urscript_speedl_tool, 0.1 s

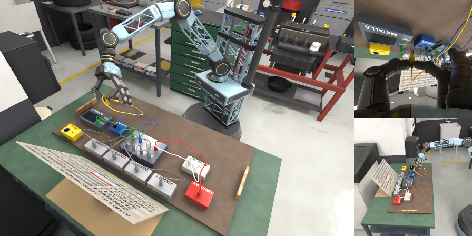R -297 572 714, 4 71 -70, 99 -12 -7, 5, tips 0 -17 158, 30 94 176, 0 11 160, -30 97 176. Base. Camera 704, 3 68 73, 100 -5 0

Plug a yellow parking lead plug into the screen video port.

speedl(in_tool([0.003, -0.072, 0.133, 0.07, -0.08, -0.25]), a=5)
rq_move(255)
set_thumb([0.000, 0.000, 0.000])
set_index([0.000, 0.000, 0.000])
set_middle([0.000, 0.000, 0.000])
set_ring([0.000, 0.000, 0.000])
set_base([0.000, 0.000, 0.00])
